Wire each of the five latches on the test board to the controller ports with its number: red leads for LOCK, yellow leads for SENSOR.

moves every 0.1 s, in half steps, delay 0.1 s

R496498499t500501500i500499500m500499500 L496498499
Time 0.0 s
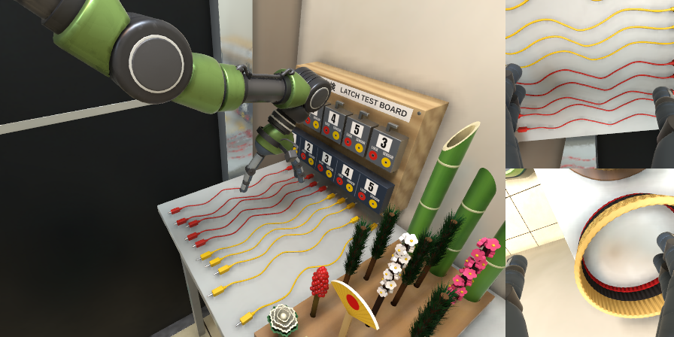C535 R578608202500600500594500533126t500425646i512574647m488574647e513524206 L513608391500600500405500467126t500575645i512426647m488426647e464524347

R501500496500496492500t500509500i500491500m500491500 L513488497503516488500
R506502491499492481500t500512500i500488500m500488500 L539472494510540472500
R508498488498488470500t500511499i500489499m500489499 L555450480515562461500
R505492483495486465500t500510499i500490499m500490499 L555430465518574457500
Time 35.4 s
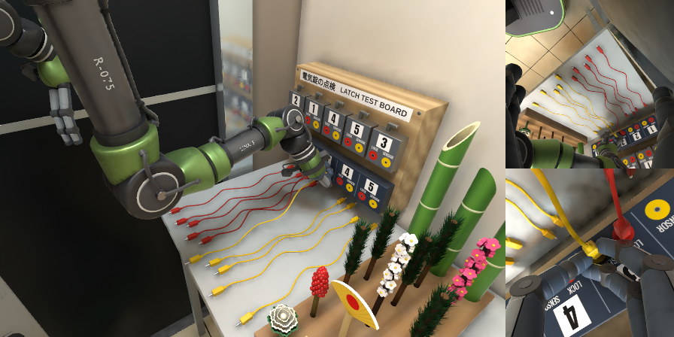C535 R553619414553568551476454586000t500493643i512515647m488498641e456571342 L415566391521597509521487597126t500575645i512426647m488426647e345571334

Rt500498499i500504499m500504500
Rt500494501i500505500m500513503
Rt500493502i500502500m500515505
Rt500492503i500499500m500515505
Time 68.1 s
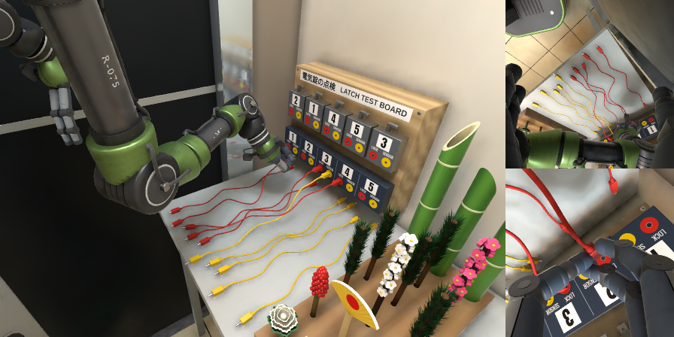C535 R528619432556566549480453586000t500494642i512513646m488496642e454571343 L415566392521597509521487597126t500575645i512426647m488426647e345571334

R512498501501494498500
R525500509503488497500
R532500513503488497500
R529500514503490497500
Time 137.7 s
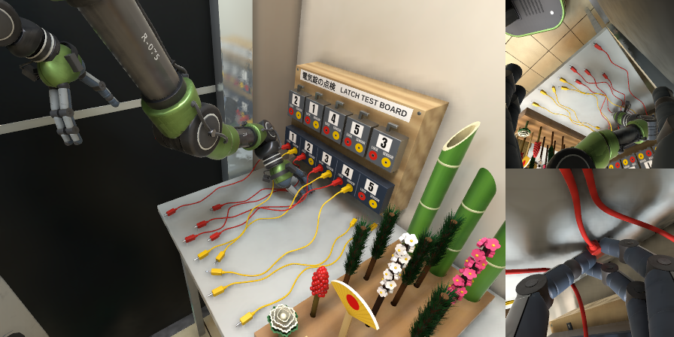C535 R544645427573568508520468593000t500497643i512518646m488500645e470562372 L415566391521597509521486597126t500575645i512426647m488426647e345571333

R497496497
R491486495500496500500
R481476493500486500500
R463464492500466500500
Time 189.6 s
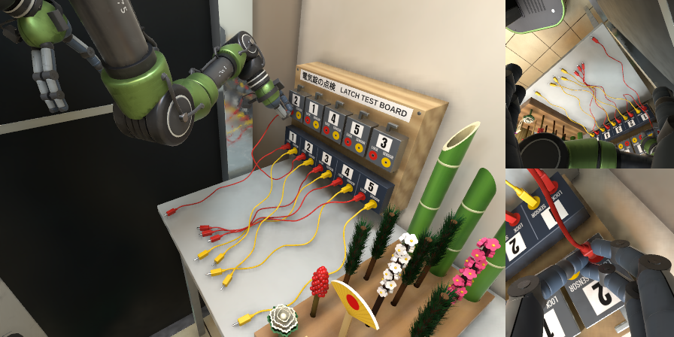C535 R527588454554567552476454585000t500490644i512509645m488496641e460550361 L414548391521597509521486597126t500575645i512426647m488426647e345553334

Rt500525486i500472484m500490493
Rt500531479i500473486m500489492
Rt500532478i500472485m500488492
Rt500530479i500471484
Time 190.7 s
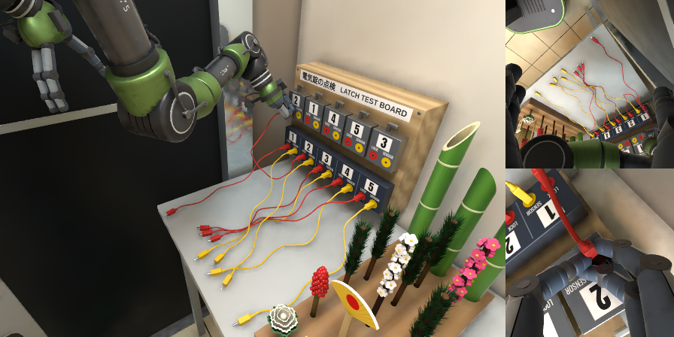C535 R529588456554567551476454585000t500493642i512512647m488494639e461549362 L414549391521597509521486597126t500575645i512426647m488426647e345554334

R499496502t500499500i500501500m500501500
Rt500498500i500503500m500503500
Rt500498500i500503500m500505501
Rt500495501i500504500m500514504
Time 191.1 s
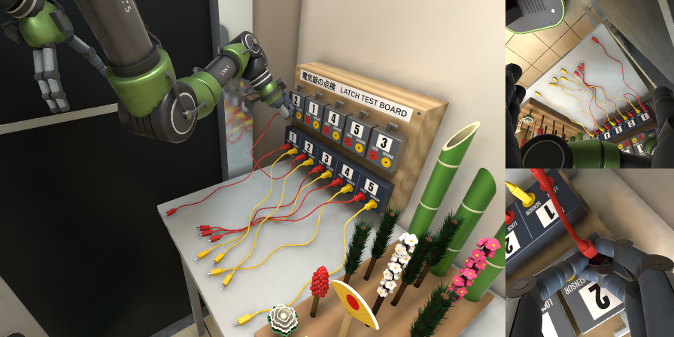C535 R529588456554567551476454585000t500490643i512514647m488494639e461549362 L415549391521597509521486597126t500575645i512426647m488426647e345554334

R500496500t500495502i500503499m500518506
Rt500493502m500522507
Rt500495502m500524509
Rm500526509
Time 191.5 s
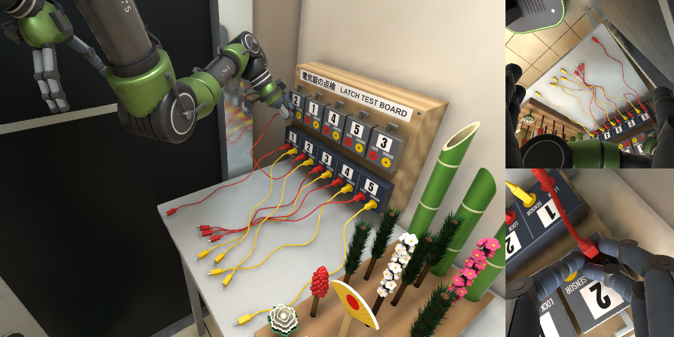C535 R528588455554567551476454585007t500485644i512517646m488501639e461549362 L415549391521597509521486597126t500575645i512426647m488426647e345554334

R499498502501500498500m500527509
R490498499499504498500m500529509
R482498497497506497500m500530508
R479500494497506495500m500528506
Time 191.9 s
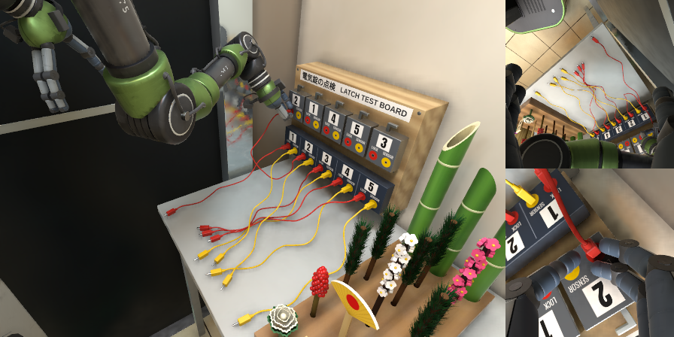C535 R527588454555566551476454586015t500482645i512518646m488510643e460550362 L415548391521597509521486597126t500575645i512426647m488426647e345554334

R483502495497506495500m500522504
Rm500515503
Rm500507502
Rm500487498
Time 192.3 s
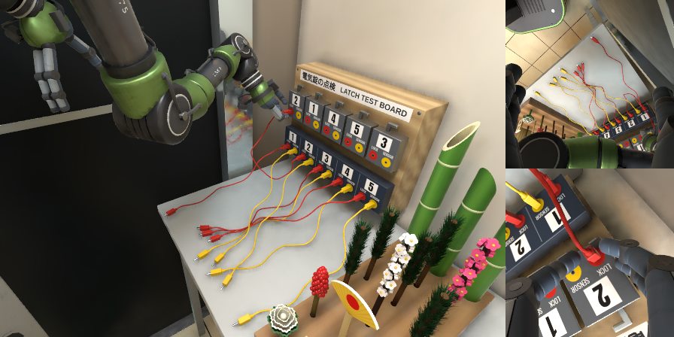C535 R524588454558566548478456587028t500482645i512518646m488536650e459550361 L415549392521597509521487597126t500575645i512426647m488426647e345554334

Rm500482497
Rm500484496
R496498493m500487497
R494498490m500493498
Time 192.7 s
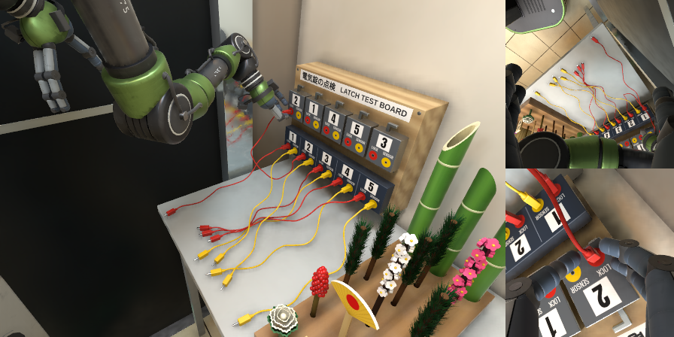C535 R524588454558566547478456587021t500482645i512518646m488522647e459550361 L415549392521597509521486597126t500575645i512426647m488426647e345554334

R494500490499500502500t500504500i500496500m500494499
Rm500495500
Rt500504500i500496500
R499500498t500504500i500496500m500496500
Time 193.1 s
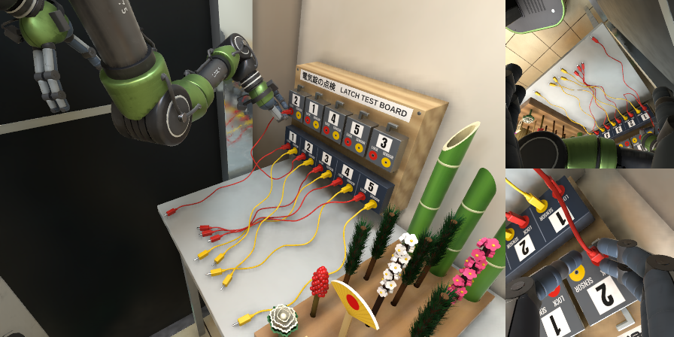C535 R524589453558567547479456587014t500485645i512515646m488516646e459550361 L415549391521597509521486597126t500575645i512426647m488426647e345554334

Rt500504500i500496500m500495500
Rt500504500i500496500m500495500
Rt500504500i500496500m500495500
Rt500504500i500495500m500494500
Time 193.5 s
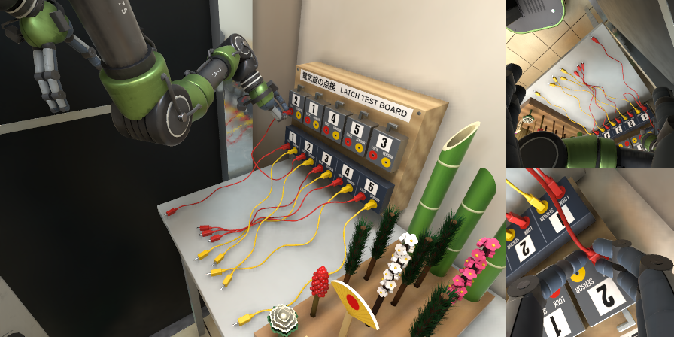C535 R524589453558567547479456587006t500489645i512511646m488512647e459550361 L415549391521597509521487597126t500575645i512426647m488426647e345554334

Rt500499500i500495500m500494499
Ri500495500m500493499
Rt500506497i500496498m500494497
Rt500508497m500494497
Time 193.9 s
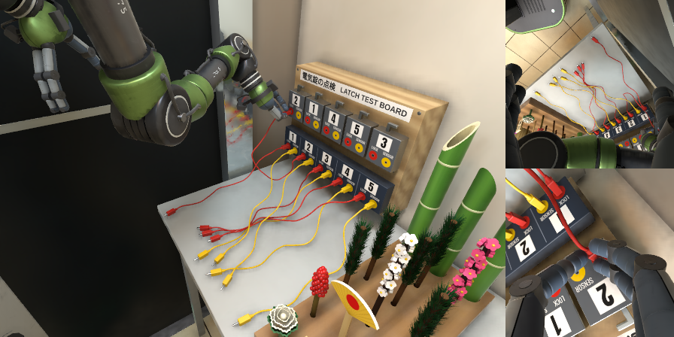C535 R524589453558567547479456587003t500489646i512507647m488509648e459550361 L415549391521597509521486597126t500575645i512426647m488426647e345553333

hold
hold
R504500499
R508500502
R513500506
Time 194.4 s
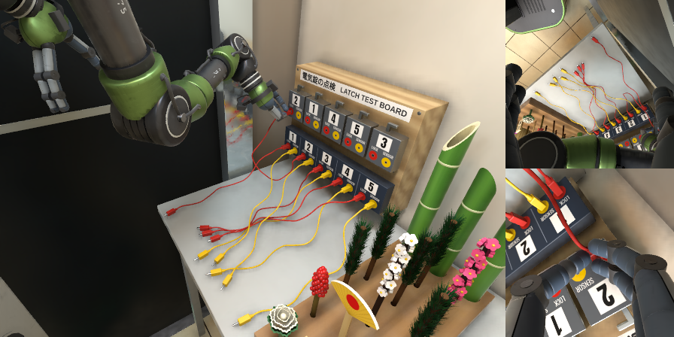C535 R524589453558567547479456587000t500492645i512507646m488508647e459550360 L415549391521597509521486597126t500575645i512426647m488426647e345554334

R518498509
R522498510
R527498514
R531498517t500508498i500496499m500495499
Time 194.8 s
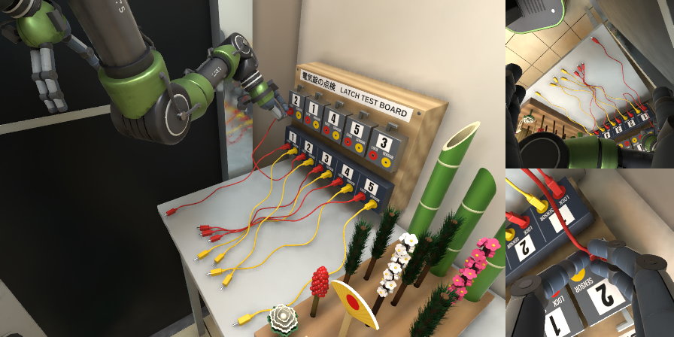C535 R524589453557567547479457588000t500491645i512507646m488507646e459550361 L414548391521597509521486597126t500575645i512426647m488426647e345554334

R533498517
R529500516t500509497i500495498m500495498
Rt500506498i500497499m500498499
hold
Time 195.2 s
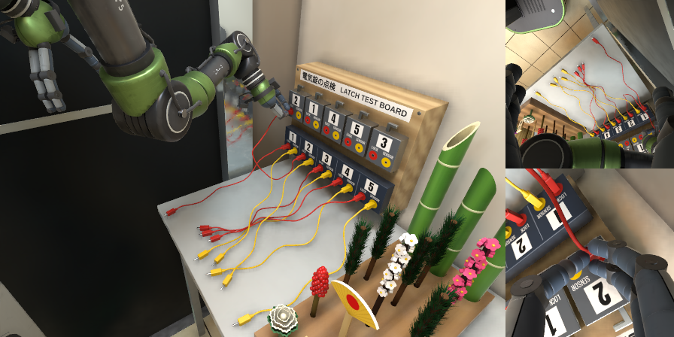C535 R525588454557568547479457588000t500491645i512507646m488505646e460549363 L413548391521597509521486597126t500575645i512426647m488426647e345553333

hold
hold
R513500506
R502498499t500507497i500496499m500497499
R501498498t500503499i500499500m500501500
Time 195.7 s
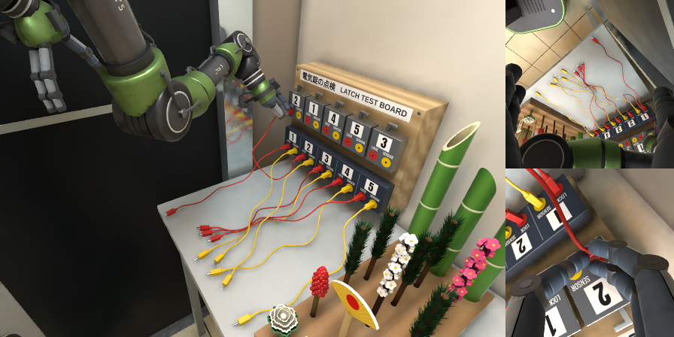C535 R525588454557567547479457588000t500492645i512508646m488506645e460549362 L414548391521597509521486597126t500575645i512426647m488426647e345554334

Rt500495500i500505500m500507501
Rt500490501i500509501m500511501
Rt500489501i500510501m500511501
Ri500510502
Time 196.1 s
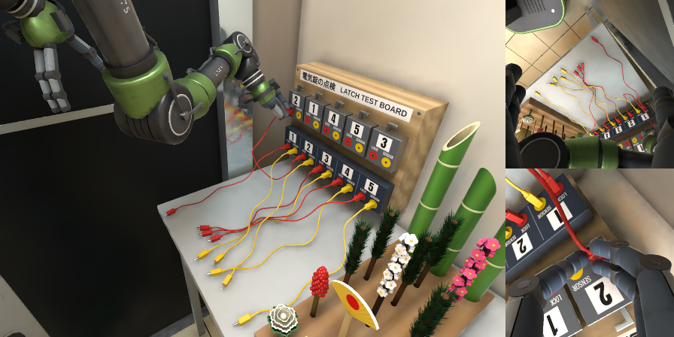C535 R525588453557567547479457588006t500488645i512510645m488511646e460550362 L415549392521597509521487597126t500575645i512426647m488426647e345554334

Rt500497500i500506501
Ri500501500m500501500
hold
hold
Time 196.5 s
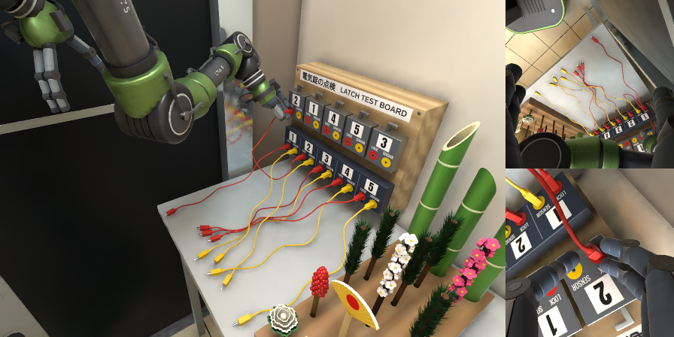C535 R525588454558567547479456588021t500481645i512519647m488518646e460550362 L415549391521597509521486597126t500575645i512426647m488426647e345554334

R491492494i500499500
R482486489t500499500i500501500m500501500
R470472481i500501500
R460460472502500499500
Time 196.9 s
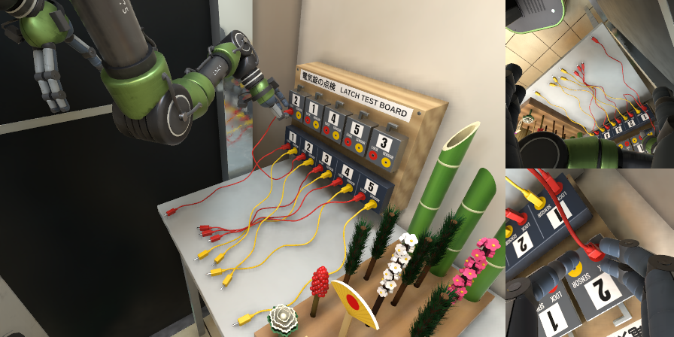C535 R524587453558567547479456588021t500480645i512518647m488518646e459550361 L415549391521597509521487597126t500575645i512426647m488426647e345554334

R450446457512508501500m500501500
R442442439523518506500
R443448406544538514500
R449462376559556520500
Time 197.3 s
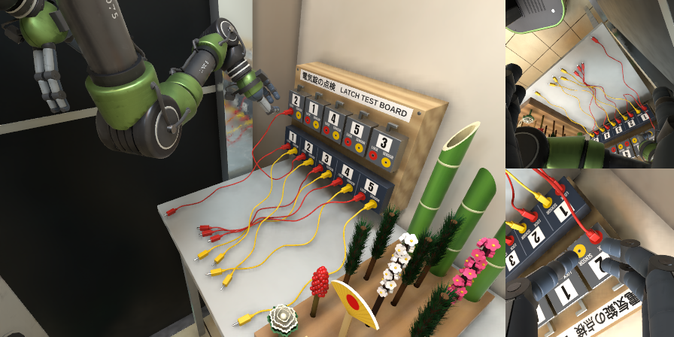C535 R515578445559564549486448584022t500480645i512519647m488519646e456552353 L415549391521597509521487597126t500575645i512426647m488426647e345554334

R463486353559574527500
R477508342552582531500
R489530344539586531500
R495548345528586533500
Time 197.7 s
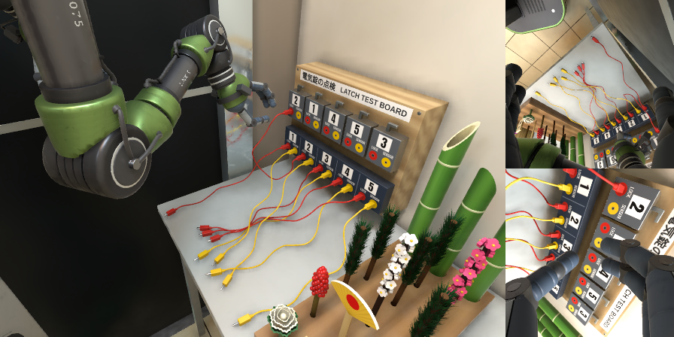C535 R509577416571559538534424555022t500480645i512519647m488519646e447553326 L415548391521597509521486597126t500575645i512426647m488426647e345554334

R495562351518586532500
R495570353510586532500
R489578358504588532500
R486584363499590533500
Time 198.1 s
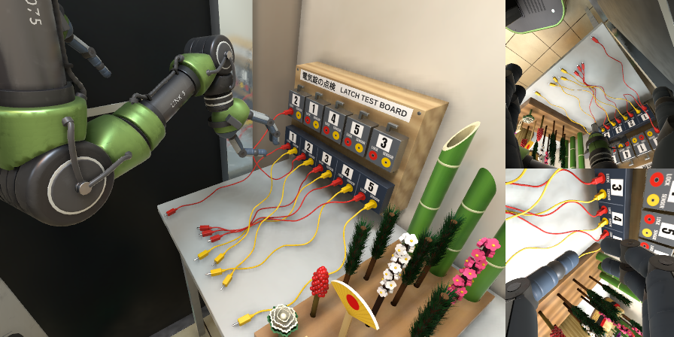C535 R509587392571570510566429525022t500480645i512519647m488519646e441551318 L415549391521597509521487597126t500575645i512426647m488426647e345554334

R477592371497594534500
R471600378492598535500
R464608391487602540500
R458612403483606545500
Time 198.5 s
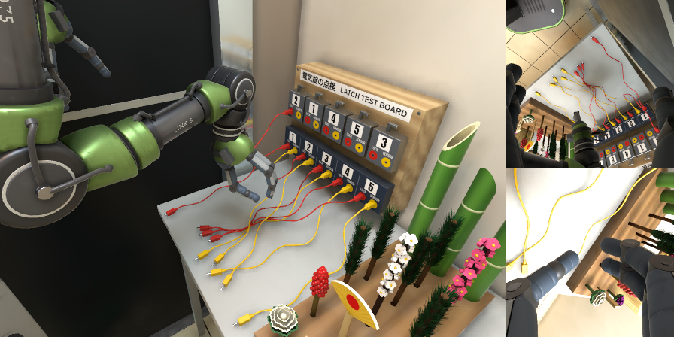C535 R504607366544584467582448477022t500480645i512519647m488519646e433551319 L415549391521597509521486597126t500575645i512426647m488426647e345554334

R453614423478608550500
R450614439473606555500
R453606460468596558500
R459594476468584556500
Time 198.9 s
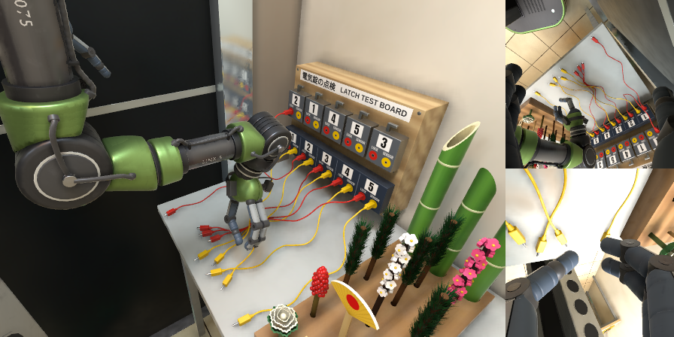C535 R495625355494583444569463438022t500480645i512519647m488519646e438553328 L415549391521597509521486597126t500575645i512426647m488426647e345554334

R469580485476560543500
R475566487484536529500
R484542489494516513500
R489518493
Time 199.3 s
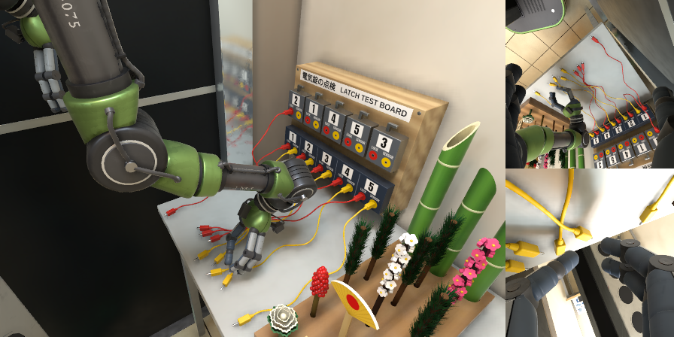C535 R489639352454567442553468421022t500480645i512519647m488519646e456554339 L415549391521597509521487597126t500575645i512426647m488426647e345554334

hold
R497498497500500500500
hold
hold
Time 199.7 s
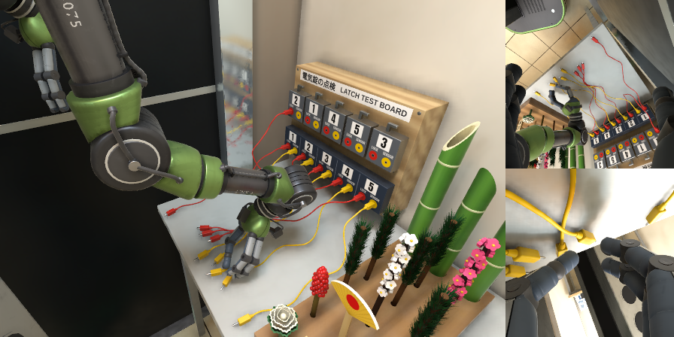C535 R489640352453567443552468421022t500480645i512519647m488519646e456554338 L415549391521597509521486597126t500575645i512426647m488426647e345554334

R498498479495500495500
R498498460492500490500
R497504458492500490500
R498510470
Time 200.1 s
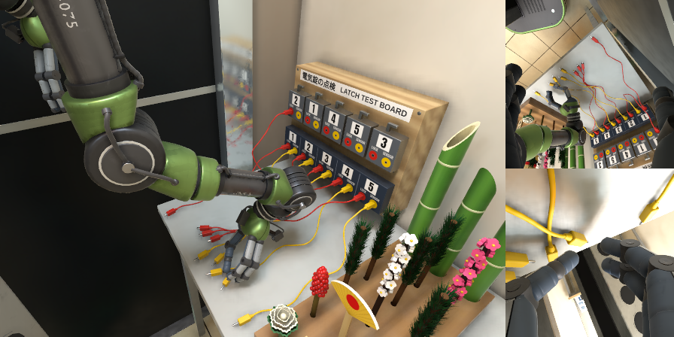C535 R489640348455567441551465422022t500480645i512519647m488519646e454554338 L415549391521597509521487597126t500575645i512426647m488426647e345554334

R497514487
R502510494498498499500
R513506491
R525506484t500497501
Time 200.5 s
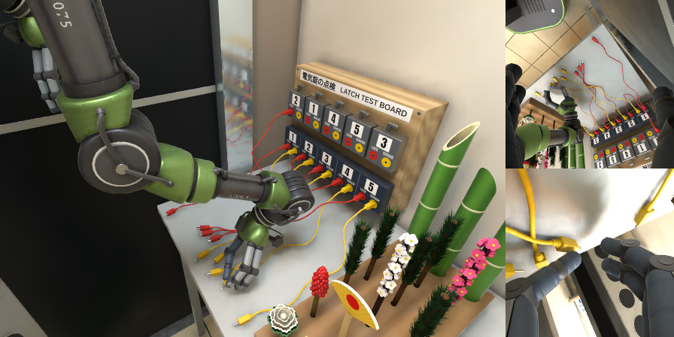C535 R489641345456567440551463422020t500483644i512519647m488519646e453554337 L415549391521597509521486597126t500575645i512426647m488426647e345553334

R532504480t500496502
R533502478t500495502
R523492485t500495502
R510484494t500499500
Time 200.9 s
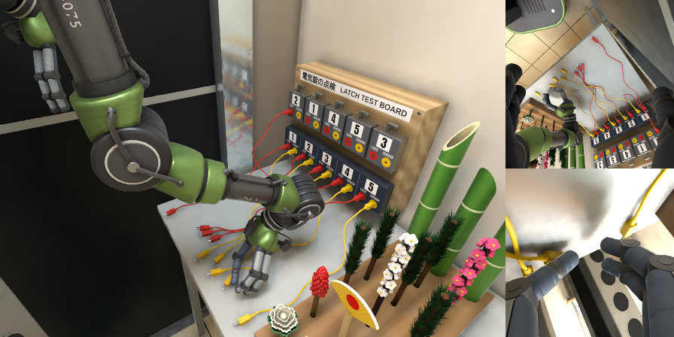C535 R494642342457567439551462422023t500479646i512519647m488519646e457553338 L415549391521597509521486597126t500575645i512426647m488426647e345554334

R494486513503490503500t500501500
R486492527505482505500
R481496538506474508500
R483498539506474508500
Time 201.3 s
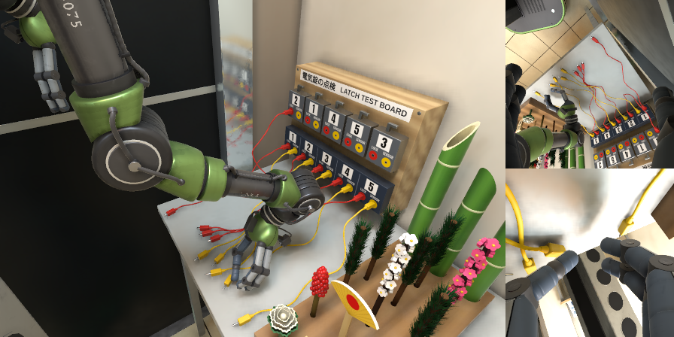C535 R494640345459567438557465426023t500480646i512519647m488519646e457553338 L415549391521597509521486597126t500575645i512426647m488426647e345554334

R486500527505482505500
R492500512
hold
hold
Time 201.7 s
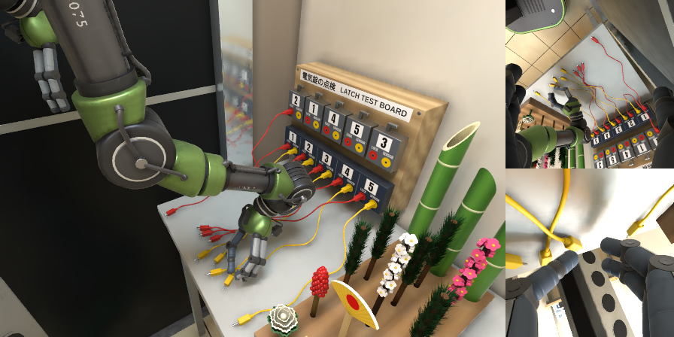C535 R492640349464567435565468431023t500480646i512519647m488519646e457553339 L415549391521597509521487597126t500575645i512426647m488426647e345554334

R487500503500518500500
R478504506500532500500t500502499
R476510504500532500500t500501500i500499500m500499500
R484516500502522501500t500501500i500499500m500500501
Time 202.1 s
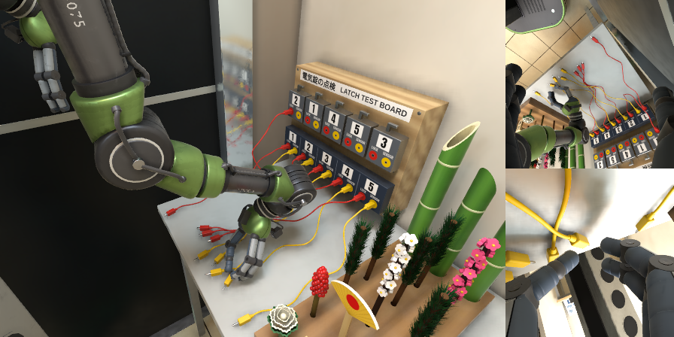C535 R490641350457567440557468424022t500481646i512519647m488519646e457553339 L415549391521597509521486597126t500575645i512426647m488426647e345554334

R490518497t500504498i500497499m500497499
R494518498t500504500i500497500m500497500
R496514499500500500500t500505500i500495500m500494500
R498508499
